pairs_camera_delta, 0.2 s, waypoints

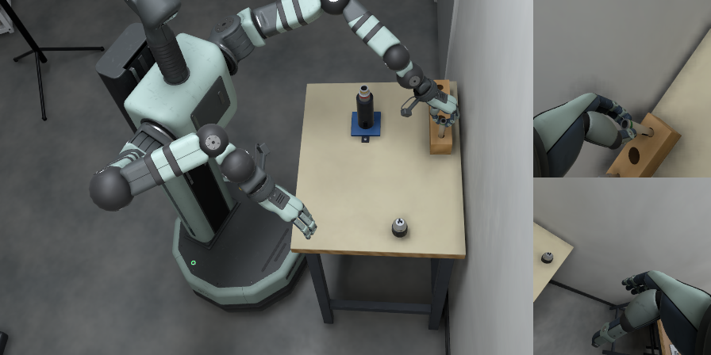R 58 91 1372, 16 51 85, 85 37 -38, 81, tips 13 -10 103, 18 89 104, 3 90 105, -11 90 102. L 498 -159 1756, 18 50 85, -95 -13 27, 11, tips 13 -27 104, 20 -52 105, 5 -51 105, -8 -34 50. Base. Camera 1611, -16 -51 -84

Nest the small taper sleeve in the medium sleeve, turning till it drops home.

R: position x=+0 y=-1 z=+0 rotation rx=+0.0 ry=+0.1 rz=+0.0 | L: position x=-30 y=-50 z=-68 rotation rx=+1.7 ry=+6.7 rz=+11.4 grip=-11 thumb thumb_x=+1 thumb_y=-9 thumb_z=-2 index index_x=+0 index_y=+5 index_z=-2 middle middle_x=+0 middle_y=+3 middle_z=-1 ring ring_x=+0 ring_y=+0 ring_z=-2 | base forward=+0 left=+0 turn_left=+0.0
